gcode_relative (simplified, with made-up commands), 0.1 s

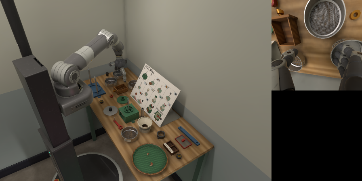R 651 313 853, -6 -20 -98, 30 93 -21, 125, tips 0 -75 176, 30 73 178, 0 73 178, -30 74 178. Camera -253 -948 1863, 52 61 -60, 76 -65 -1

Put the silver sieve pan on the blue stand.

G91 G1 X0.4 Y0.5 Z8.1 A0.0 B0.0 C0.0 S125.1
